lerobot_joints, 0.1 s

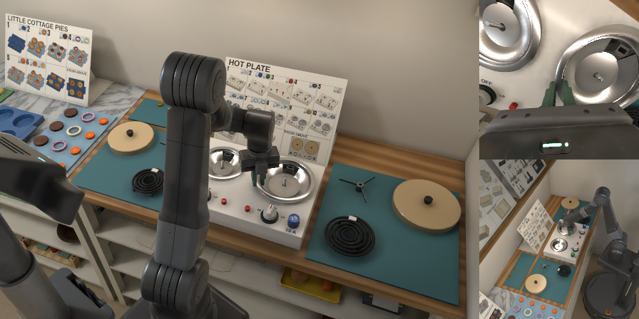R joints -20 33 99 0 49 -28, 485 86 90, 0 0 -100, 75 -67 0, 12. Torso joints 480. Base. Camera -202 -392 1019, 55 44 -71, 62 -79 -1
{"j1.pos": -20.1, "j2.pos": 32.7, "j3.pos": 98.6, "j4.pos": 0.1, "j5.pos": 48.8, "j6.pos": -28.2, "grip.pos": 11, "t1.pos": 480.0, "forward.pos": 0.0, "left.pos": 0.0, "turn_left.pos": 0.0}

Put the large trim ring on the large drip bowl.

{"j1.pos": -20.1, "j2.pos": 33.2, "j3.pos": 98.8, "j4.pos": 0.0, "j5.pos": 47.9, "j6.pos": -28.1, "grip.pos": 0, "t1.pos": 480.0, "forward.pos": 0.0, "left.pos": 0.0, "turn_left.pos": 0.0}
